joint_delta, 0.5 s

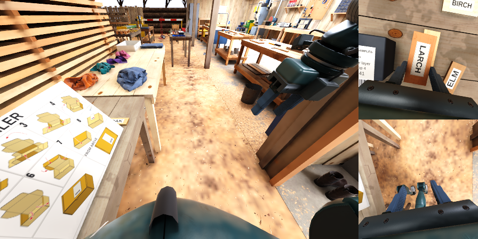R joints 140 72 -106 127 -64 92 -125, 342 -260 264, 21 15 -97, 3 -99 -14, 60. L joints 85 109 -87 111 -104 89 -94, 270 589 89, 0 25 -97, 99 -12 -3, 54. Torso joints 315. Base. Camera 113 -7 451, 75 -6 -66, -9 -100 0

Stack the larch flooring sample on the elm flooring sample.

L479423487498500460510491
